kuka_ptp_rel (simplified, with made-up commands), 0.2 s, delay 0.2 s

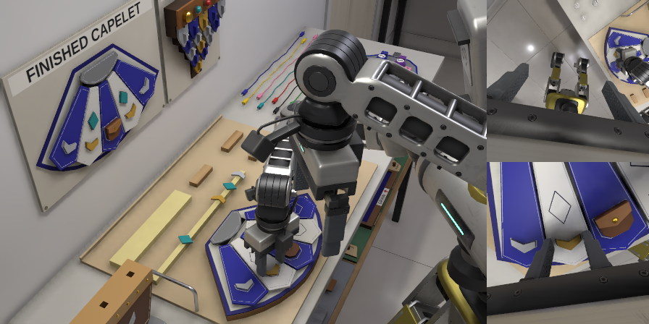R joints 63 50 -69 121 -105 99 127, 369 -184 881, 0 0 -100, -87 -50 0, 44. L joints 157 10 -129 63 -25 107 -141, 393 95 1299, 0 0 -100, 0 -100 0, 110. Torso joints 384. Base. Camera 587 583 1800, -16 -76 -63, -98 21 0

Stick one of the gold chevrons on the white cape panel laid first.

R: PTP_REL {A1 -0.09, A2 0.21, A3 0.13, A4 0.06, A5 0.06, A6 -0.25, A7 -0.13}
R: GRIP(3.8)
